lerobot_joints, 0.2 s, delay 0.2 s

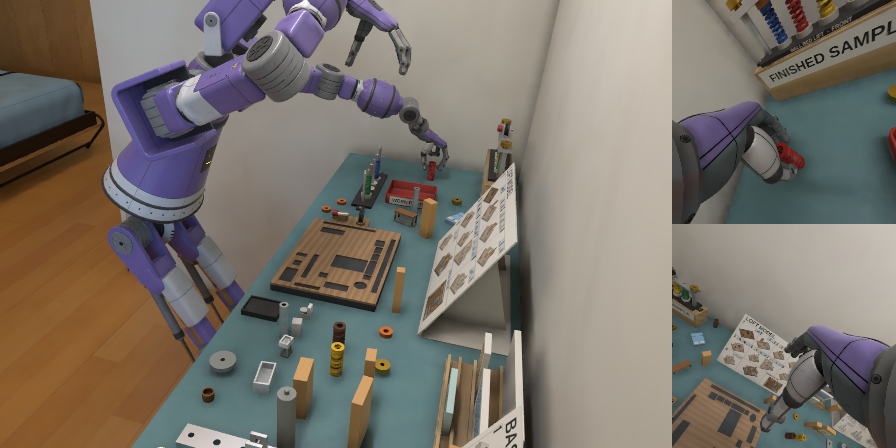R joints 140 20 -61 95 79 -115 69, 462 -26 1304, 0 0 -100, 100 0 0, 96, tips 15 -12 123, 21 106 124, 4 106 125, -13 107 122. L joints 91 64 -82 48 79 -37 21, 568 606 850, 0 -1 -100, -87 -50 0, 36, tips 15 -22 124, 24 -72 126, 7 -73 125, -10 -40 66. Torso joints 434. Base. Camera 688 -1196 1552, -21 86 -47, 96 27 6
{"right_j1.pos": 139.7, "right_j2.pos": 20.3, "right_j3.pos": -60.7, "right_j4.pos": 95.3, "right_j5.pos": 79.1, "right_j6.pos": -115.2, "right_j7.pos": 69.4, "right_grip.pos": 100, "right_thumb_x.pos": 14.9, "right_thumb_y.pos": -12.0, "right_thumb_z.pos": 123.1, "right_index_x.pos": 21.1, "right_index_y.pos": 105.6, "right_index_z.pos": 124.2, "right_middle_x.pos": 3.9, "right_middle_y.pos": 106.3, "right_middle_z.pos": 125.3, "right_ring_x.pos": -12.5, "right_ring_y.pos": 106.7, "right_ring_z.pos": 121.6, "left_j1.pos": 90.7, "left_j2.pos": 63.6, "left_j3.pos": -81.7, "left_j4.pos": 47.6, "left_j5.pos": 78.9, "left_j6.pos": -36.5, "left_j7.pos": 20.7, "left_grip.pos": 37, "left_thumb_x.pos": 15.1, "left_thumb_y.pos": -21.6, "left_thumb_z.pos": 123.9, "left_index_x.pos": 23.5, "left_index_y.pos": -72.4, "left_index_z.pos": 125.7, "left_middle_x.pos": 6.6, "left_middle_y.pos": -72.8, "left_middle_z.pos": 125.5, "left_ring_x.pos": -9.9, "left_ring_y.pos": -40.4, "left_ring_z.pos": 66.0, "t1.pos": 433.6, "forward.pos": 0.0, "left.pos": 0.0, "turn_left.pos": 0.0}

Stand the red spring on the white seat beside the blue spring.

{"right_j1.pos": 139.7, "right_j2.pos": 20.3, "right_j3.pos": -60.7, "right_j4.pos": 95.3, "right_j5.pos": 79.1, "right_j6.pos": -115.2, "right_j7.pos": 69.4, "right_grip.pos": 100, "right_thumb_x.pos": 14.9, "right_thumb_y.pos": -12.0, "right_thumb_z.pos": 123.1, "right_index_x.pos": 21.1, "right_index_y.pos": 105.6, "right_index_z.pos": 124.3, "right_middle_x.pos": 3.9, "right_middle_y.pos": 106.3, "right_middle_z.pos": 125.3, "right_ring_x.pos": -12.6, "right_ring_y.pos": 106.7, "right_ring_z.pos": 121.6, "left_j1.pos": 90.5, "left_j2.pos": 63.3, "left_j3.pos": -81.6, "left_j4.pos": 47.2, "left_j5.pos": 78.9, "left_j6.pos": -36.3, "left_j7.pos": 20.7, "left_grip.pos": 37, "left_thumb_x.pos": 15.1, "left_thumb_y.pos": -22.6, "left_thumb_z.pos": 124.4, "left_index_x.pos": 23.5, "left_index_y.pos": -70.4, "left_index_z.pos": 125.8, "left_middle_x.pos": 6.6, "left_middle_y.pos": -71.3, "left_middle_z.pos": 125.5, "left_ring_x.pos": -9.9, "left_ring_y.pos": -40.4, "left_ring_z.pos": 66.1, "t1.pos": 433.6, "forward.pos": -0.1, "left.pos": -0.1, "turn_left.pos": 0.0}
